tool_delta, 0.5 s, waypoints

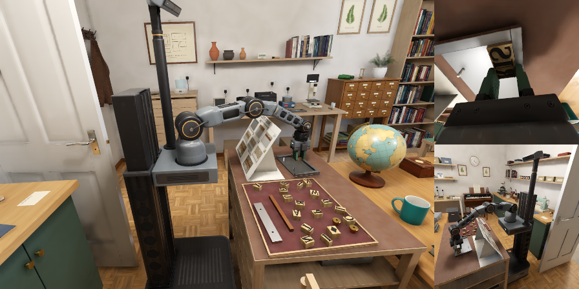R 455 536 1091, 0 100 -1, 99 0 17, 33. Base. Camera 574, -1 38 93, 100 3 0

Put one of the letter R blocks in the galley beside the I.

R499501502500500500515
